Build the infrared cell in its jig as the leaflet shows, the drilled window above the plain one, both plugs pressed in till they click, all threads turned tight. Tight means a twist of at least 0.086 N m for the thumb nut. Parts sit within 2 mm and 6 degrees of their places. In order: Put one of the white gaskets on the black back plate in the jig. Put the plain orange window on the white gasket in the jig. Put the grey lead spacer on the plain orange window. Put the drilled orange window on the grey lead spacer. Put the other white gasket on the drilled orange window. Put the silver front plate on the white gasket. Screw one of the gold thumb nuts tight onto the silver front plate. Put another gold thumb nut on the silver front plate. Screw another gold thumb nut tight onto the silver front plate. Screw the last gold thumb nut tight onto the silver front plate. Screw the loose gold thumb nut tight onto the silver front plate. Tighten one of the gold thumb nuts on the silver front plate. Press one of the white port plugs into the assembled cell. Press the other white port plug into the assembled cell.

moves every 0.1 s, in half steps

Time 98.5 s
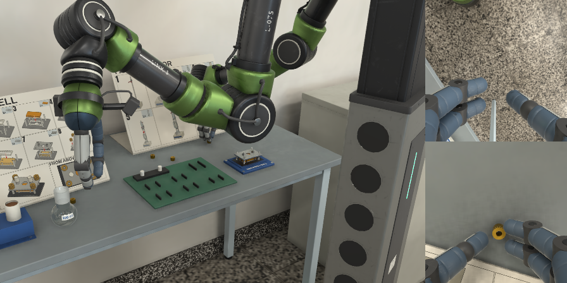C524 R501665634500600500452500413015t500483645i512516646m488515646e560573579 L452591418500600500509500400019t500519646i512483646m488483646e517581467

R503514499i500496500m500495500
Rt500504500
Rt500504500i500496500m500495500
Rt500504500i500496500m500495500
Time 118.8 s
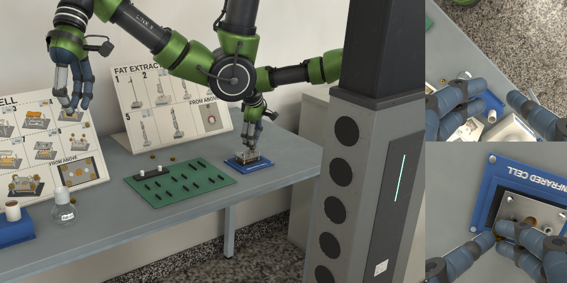C524 R536657603499600500437499422000t500490645i512508646m488506646e602569561 L434579467500600500477500403020t500519646i512483646m488483646e511569493

R505500496501646498500
R505500496499646497500
R503500495499646497500
R502500497499646497500
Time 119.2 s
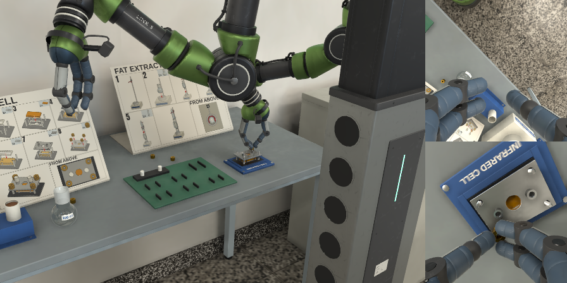C524 R536657602499600501400499497000t500490645i512508646m488506646e591567567 L434579467500600500477500403020t500519646i512483646m488483646e511569493

R502500497498646499500
R500500496498646499500
R500500496498646499500
R499500497498646499500
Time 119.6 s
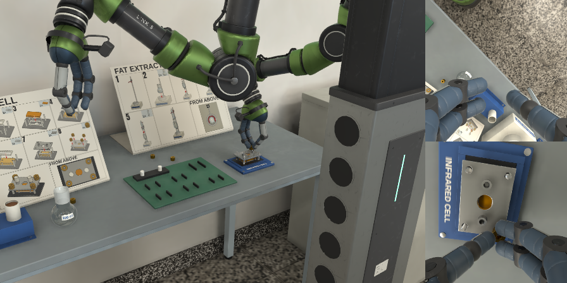C524 R536657602500600501432499573000t500491645i512508646m488506646e590566571 L434579467500600500477500403020t500519646i512483646m488483646e511569493

R499500497497646501500
R498500499499646502500
R498500499499646502500
R497500501499646502500
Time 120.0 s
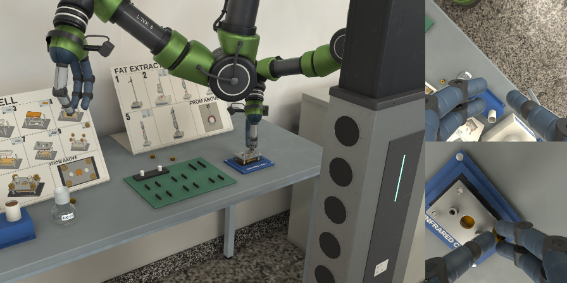C524 R535658602501600501500499600000t500491645i512508646m488506646e597568569 L434579467500600500477500403020t500519646i512483646m488483646e511569493

R499500502499646502500
R499500502499646502500
R499500502501646503500
R501500503501646503500
